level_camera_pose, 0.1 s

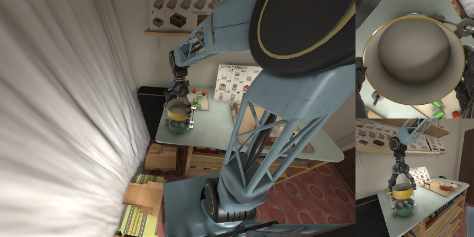R 9 497 551, 0 100 -1, -62 0 78, 148, tips 0 -88 176, 30 78 180, 0 83 178, -30 78 180. Base. Camera 696, 0 74 67, 100 0 0
R502624388500600499438500578148t500500500i500500500m500500500r500500500 B500500500

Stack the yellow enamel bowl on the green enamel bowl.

R502625388500600500438500578133t500516505i500492502m500483504r500492502
